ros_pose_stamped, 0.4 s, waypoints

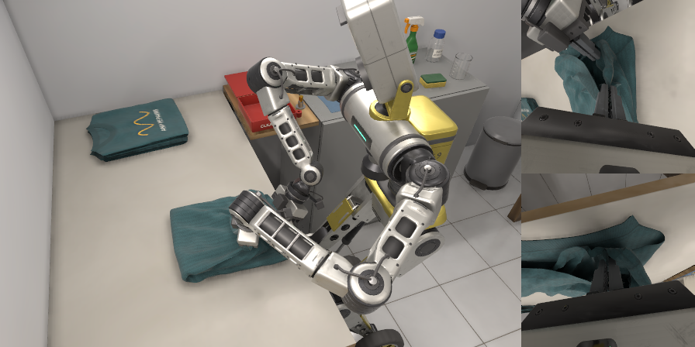R 365 38 814, 58 13 -80, -15 99 5, 5. L 434 111 907, -16 -39 -91, 36 83 -42, 3. Base. Camera 585 779 1748, -18 -71 -68, -97 25 -1
right_pose: {position: {x: 0.3652, y: 0.0375, z: 0.8142}, orientation: {x: -0.063, y: 0.948, z: 0.048, w: 0.309}}
right_gripper: {position: 0.0047}
left_pose: {position: {x: 0.4343, y: 0.1111, z: 0.9072}, orientation: {x: -0.196, y: -0.956, z: 0.213, w: 0.038}}
left_gripper: {position: 0.0029}
base: {forward: 0.0000, left: 0.0000, turn_left: 0.000}

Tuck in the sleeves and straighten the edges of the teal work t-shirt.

right_pose: {position: {x: 0.3642, y: 0.0378, z: 0.8142}, orientation: {x: -0.063, y: 0.948, z: 0.048, w: 0.309}}
right_gripper: {position: 0.0000}
left_gripper: {position: 0.0058}
